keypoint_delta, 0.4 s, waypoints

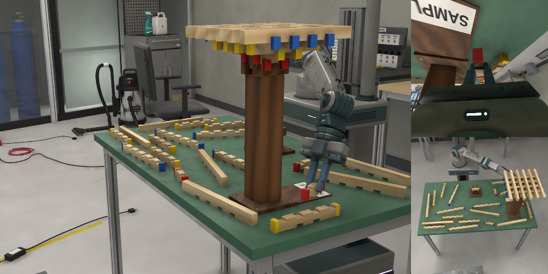R 274 460 1214, -31 86 -40, 78 -1 -62, 17. Base. Camera 1293, 0 26 97, 100 1 0

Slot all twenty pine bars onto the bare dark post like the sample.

R508465586488501537447501548
